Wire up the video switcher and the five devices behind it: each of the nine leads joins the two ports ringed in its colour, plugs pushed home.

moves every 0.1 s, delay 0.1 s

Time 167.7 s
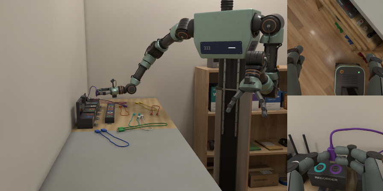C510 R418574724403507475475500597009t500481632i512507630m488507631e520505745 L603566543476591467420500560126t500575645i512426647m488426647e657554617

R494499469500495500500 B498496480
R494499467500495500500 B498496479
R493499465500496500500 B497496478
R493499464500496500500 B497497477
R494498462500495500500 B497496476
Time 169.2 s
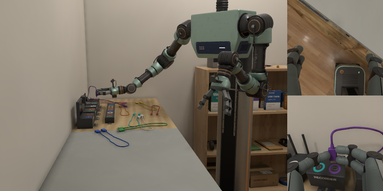C510 R418575725403507475475500597010t500482631i512509632m488509633e537525758 L572566557468591474437500578126t500575645i512426647m488426647e643554616

R496498472500496500500t500523481i500482488 B498497482
R496498475500497500500 B498497484
R496498479500497500500 B498498486
R497498482 B499498488
R498498485500498500500 B499498490
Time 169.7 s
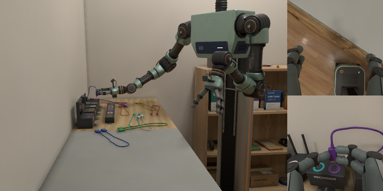C510 R418575725403507475475500597010t500482631i512509632m488509633e541530758 L566566562467591476442500581126t500575645i512426647m488426647e640554616

R499498488500498500500 B499498492
R500499492 B499499495
R501498495 B500500497
hold
R501498499
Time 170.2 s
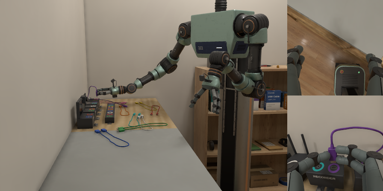C510 R418574725403508476475500597010t500482631i512509632m488509633e542531759 L564566563466591477443500582126t500575645i512426647m488426647e639554616

Rm500481486
hold
hold
R506493501498498500500
R512488501495495499500
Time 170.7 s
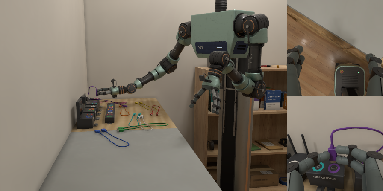C510 R419574725404507474475501597010t500482631i512509632m488508633e542530760 L564566563466591477443500582126t500575645i512426647m488426647e639554616

R519485500492492497500
R527484499489490496500
R536486497486489494500
R544490495484487491500
R549495494484487489500
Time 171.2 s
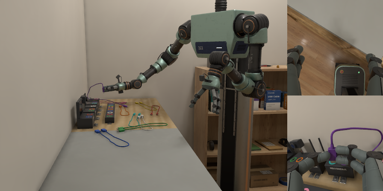C510 R434568724411509456459525588010t500482631i512509632m488508633e544513775 L564566563466591477443500582126t500575645i512426647m488426647e639554616

R553500493484487487500
R557505493484488485500
R561510493485488482500
R560518490488489477500
R555526485492491473500
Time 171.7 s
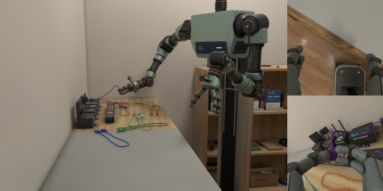C510 R464573720427520435456559568010t500482631i512509632m488509633e541493782 L564566563466591477443500582126t500575645i512426647m488426647e639554616

R539531477501492471500
R522531470509493472500
R508525469513493476500t500522482m500480485
R502520472515494480500
R500514480517495483500
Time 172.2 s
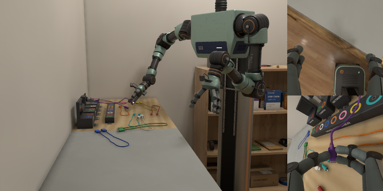C510 R475588706452558434479565573010t500482631i512509632m488508633e535491780 L564566563466591477443500582126t500575645i512426647m488426647e639554616

R503511487518496484500
R507509494519497484500
R508508501519498486500
R508506508520499486500
R509505512520500486500
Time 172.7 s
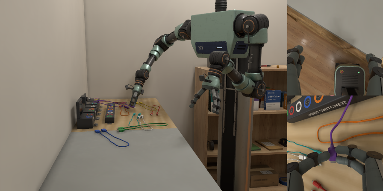C510 R478594704475586457490542590010t500482631i512509632m488508633e533495778 L564566563466591477443500582126t500575645i512426647m488426647e639554616

R510503515520501487500
R510503517519502487500
R510503517518503487500
R510503515517504487500
R509504509514504489500
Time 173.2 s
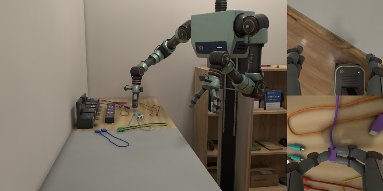C510 R483597713496599488501512599010t500482631i512509632m488508633e537510773 L564566563466591477443500582126t500575645i512426647m488426647e639554616

R508505503511504490500
R508504499507503492500
R506502498504502495500
R504501499502501497500
R502500499501501499500
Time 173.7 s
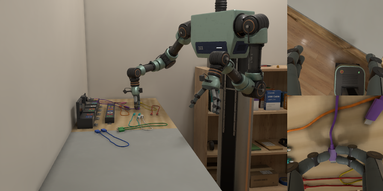C510 R485599714508600499506500600010t500482631i512509632m488508633e540524765 L564566563466591477443500582126t500575645i512426647m488426647e639554616

hold
R501499500
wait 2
Rt500522483m500480484
R501499501
hold
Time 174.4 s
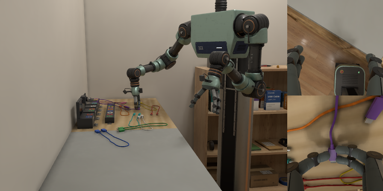C510 R485599714508600500507500600010t500482631i512508632m488508633e540524765 L564566563466591477443500582126t500575645i512426647m488426647e639554616

hold
hold
R501502499
R502506498
R502506499
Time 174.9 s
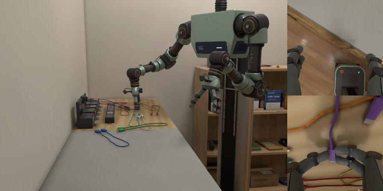C510 R485600714508600500507500600009t500481632i512507630m488507631e541526764 L564566563466591477443500582126t500575645i512426647m488426647e639554616

R501504500t500524481i500485491m500482487
hold
hold
hold
Rt500520487i500488494m500486491
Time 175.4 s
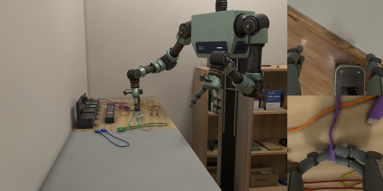C510 R486601713508600499507500600009t500481632i512507630m488507631e541526763 L564566563466591477443500582126t500575645i512426647m488426647e639553616

Rt500507496i500496498m500495497
Rt500499500i500501500m500501500
Rt500498500i500502500m500502500
Rt500496500i500503500m500504500
Rt500495500i500504500m500505500
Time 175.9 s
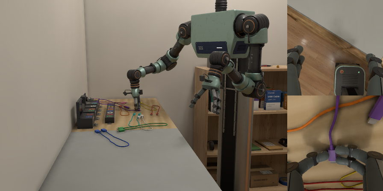C510 R486602714508600499507500600013t500479632i512509630m488509631e541527763 L564566563466591477443500582126t500575645i512426647m488426647e639554616

Rt500492499i500512501m500512500
Rt500497498
Rt500502498i500508500
Rt500504499
hold
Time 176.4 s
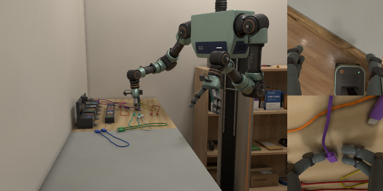C510 R486602714508600500507500600028t500476630i512520630m488521631e541527763 L564566563466591477443500582126t500575645i512426647m488426647e639554616

Rt500502500
hold
R501500499
R501501499
R500502499
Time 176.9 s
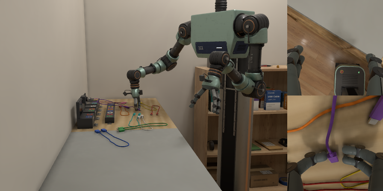C510 R486602713508600500507500600026t500478630i512521630m488521631e541527762 L564566563466591477443500582126t500575645i512426647m488426647e639554616

R500503498
R500503498
R500503498
hold
Ri500501501
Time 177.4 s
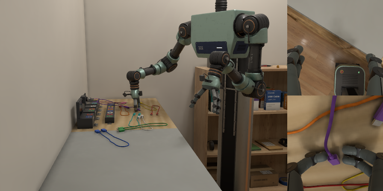C510 R485604713508600500507500600026t500478629i512521629m488521631e542529761 L564566563466591477443500582126t500575645i512426647m488426647e639553616

Ri500501502
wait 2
R501499500500499502500t500498501i500502503m500501500
R502497500500497505500
R502496499500493510500i500503502
R503496499500491515500
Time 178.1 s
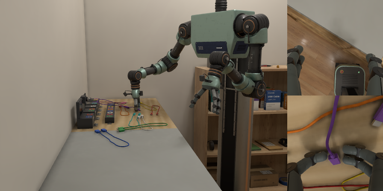C510 R485603712500600500502500600028t500477630i512522632m488522631e544528763 L564566563467591477443500582126t500575645i512426647m488426647e639554616

R504496499500489518500i500500499
R505497499500488520500
R504498498499489518500i500499499
R503499498499491514500
R502499499500494509500
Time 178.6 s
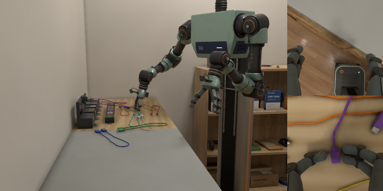C510 R486602712470595497483498599029t500476630i512522631m488522631e552522771 L564566563466591477443500582126t500575645i512426647m488426647e639554616

hold
hold
hold
R499499501499500502500
R498498501499500504500
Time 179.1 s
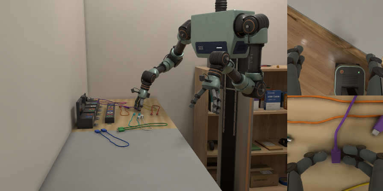C510 R485602712466594496481498598029t500476630i512522631m488522631e553521772 L564566563466591477443500582126t500575645i512426647m488426647e639554616

R499498501499500504500
hold
hold
R501499499
hold
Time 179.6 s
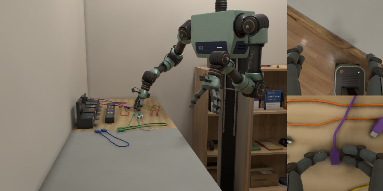C510 R485602712463593495481498598029t500476630i512522631m488522631e553520773 L564566563466591477443500582126t500575645i512426647m488426647e639554616

Rt500505500i500495500m500495500
hold
Rt500505500i500495500m500495500
Rt500503500i500495500m500495500
Rt500503500i500495500m500495500
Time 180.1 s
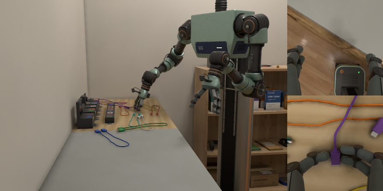C510 R485602712463593495481498598018t500482630i512517631m488516631e553520773 L564566563466591477443500582126t500575645i512426647m488426647e639554616

Rt500503500i500495500m500495500
Rt500504500i500495500m500497500
Rt500499499i500497499m500500499
Rt500501497i500499498m500498498
Rt500504497i500497498m500496498
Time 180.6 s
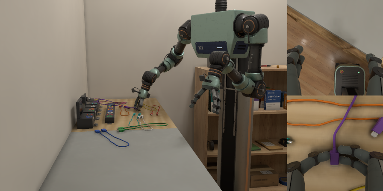C510 R485602712463593495481498598014t500482630i512513631m488514631e553520773 L564566563466591477443500582126t500575645i512426647m488426647e639554616

R501498500i500498499
R501496500t500503499
R501493500t500503499
R501490500
R501488500
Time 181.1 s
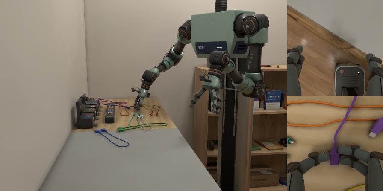C510 R485599712463593495481498598012t500483629i512513631m488513631e551517774 L564566563466591477443500582126t500575645i512426647m488426647e639554616

R501492500
Ri500497499
hold
hold
hold
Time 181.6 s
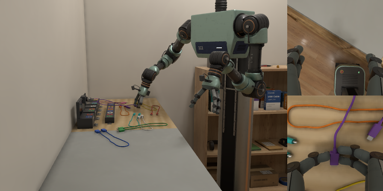C510 R485598712463593495481498598012t500483629i512512631m488513631e549515775 L564566563466591477443500582126t500575645i512426647m488426647e639554616

hold
Ri500497498m500496498
R500498498499499501500t500508495i500493496m500493496
R497497496497497502500t500515491i500488493m500487493
R493496493493495503500t500519487i500485490m500484490
R490496491490492504500t500519487i500485491m500483490
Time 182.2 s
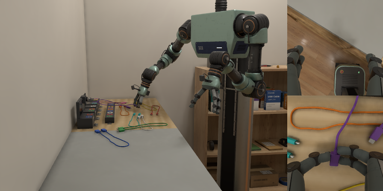C510 R483597710461591489477502597009t500486628i512510629m488512630e547512777 L564566563466591477443500582126t500575645i512426647m488426647e639554616

R490495489487490504500
R491494487483489505500t500519488i500485492m500482490
R493494488482489505500
R496494492481489504500
R498493495484491504500i500484491m500481489
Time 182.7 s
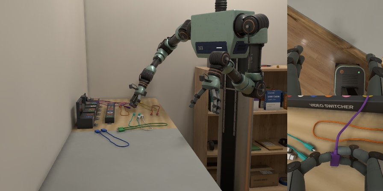C510 R478595704459580456458527587008t500486628i512510629m488512631e538498780 L564566563466591477443500582126t500575645i512426647m488426647e639554616

R499494498489495503500
R500495500493497502500
R500496501494498502500
R501496501494498501500
R504497500495498500500
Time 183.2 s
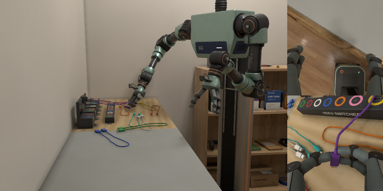C510 R478592703460571442452538579008t500486628i512510629m488512631e536494780 L564566563466591477443500582126t500575645i512426647m488426647e639554616

R504497501496497500500
R502495503493497502500
R500490508488497505500
R501485515484497507500
R502481522482497509500
